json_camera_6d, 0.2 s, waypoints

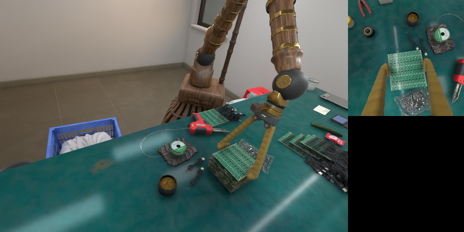R 235 168 674, -39 83 39, -52 -55 65, 133. Camera 594, 11 -80 -59
{"arm": {"position": [0.235, 0.168, 0.674], "rotation": [-0.759, -0.053, -0.648, -0.520, -0.551, 0.653], "gripper": 0.133}}

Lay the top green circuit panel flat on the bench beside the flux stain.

{"arm": {"position": [0.223, 0.145, 0.655], "rotation": [-0.760, -0.051, -0.648, -0.520, -0.550, 0.654], "gripper": 0.126}}
